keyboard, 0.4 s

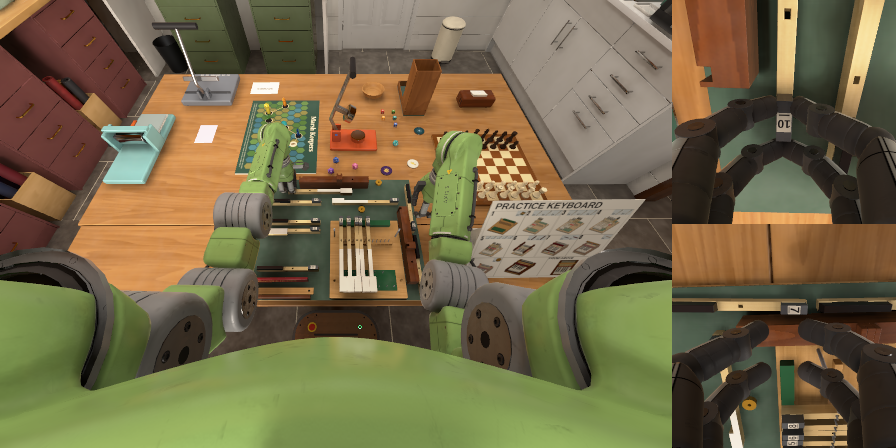R 279 631 377, 0 100 0, 0 0 -100, 21, tips 18 -18 146, 18 18 147, -18 18 147, -18 -18 147. L -184 730 529, 0 100 0, 1 0 -100, 6, tips 18 11 146, 18 -11 146, -18 -5 145, -18 4 145. Base. Head 0 63. Camera 1564, 0 89 45, 100 0 0

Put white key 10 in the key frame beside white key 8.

L> a1 r57 x6
